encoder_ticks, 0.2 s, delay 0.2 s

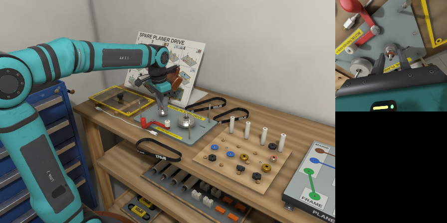R joints 11 -10 117 -2 70 22, 544 -97 58, 5 -4 -100, 53 84 -1, 36. Camera -297 -589 612, 75 42 -51, 46 -89 -5
2168,1931,3375,2026,2845,2302,36

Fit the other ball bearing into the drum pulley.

2179,1921,3342,2028,2887,2287,36
